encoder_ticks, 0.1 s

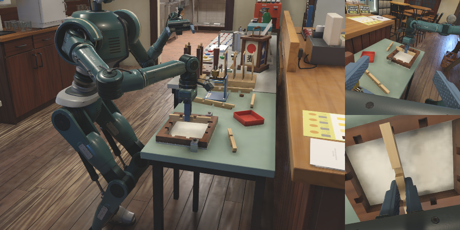R joints 67 41 -68 95 -108 98 49, 491 -209 61, 1 -1 -100, 0 -100 1, 11. L joints 4 43 42 127 -60 87 -35, 334 275 309, 39 -90 -21, -92 -38 -8, 110. Torso joints 349. Base. Camera 766 -1381 552, -26 89 -37, 96 28 0
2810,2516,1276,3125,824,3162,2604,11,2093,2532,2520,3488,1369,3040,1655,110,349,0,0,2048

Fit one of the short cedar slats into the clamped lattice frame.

2793,2517,1285,3111,848,3148,2591,0,2093,2532,2520,3488,1369,3040,1655,110,349,0,0,2048
